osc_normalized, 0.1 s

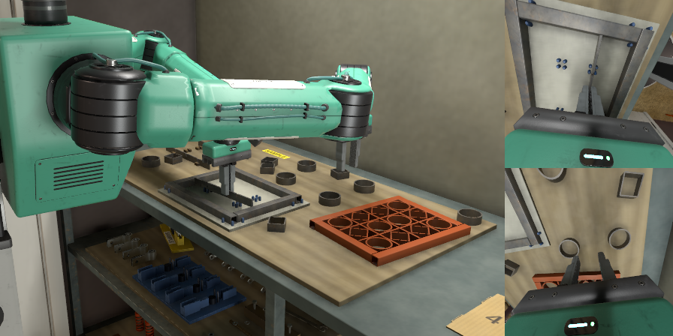R 730 -32 961, -1 0 -100, 99 13 -1, 36. L 457 82 912, 1 0 -100, -99 -13 -1, 3. Base. Camera -190 -1064 1422, 50 80 -33, 85 -53 1

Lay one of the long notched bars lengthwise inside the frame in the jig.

[0.000, 0.000, 0.000, 0.000, 0.000, 0.000, 0.35, 0.000, 0.000, -0.018, 0.000, 0.000, 0.000, 1.00, 0.000, 0.000, 0.000]
